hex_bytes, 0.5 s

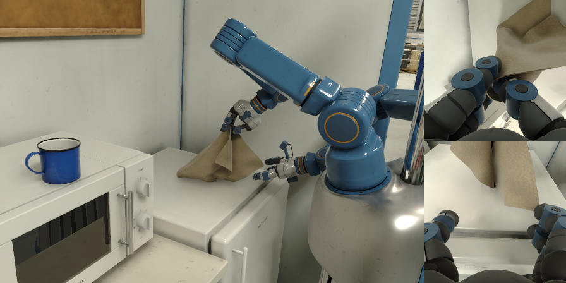R 206 487 1209, -81 37 45, 49 0 87, 90, tips 0 -57 116, 15 56 118, -15 55 118. L 77 359 1268, -68 70 21, 67 71 -20, 0, tips 0 4 116, 21 -1 116, -16 -10 120. Camera 1426, 1 31 95, 100 -5 0

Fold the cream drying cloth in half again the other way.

8008008008008008003678008008008008008008008008007C388679D84380581DFFF800800800800800800800800800
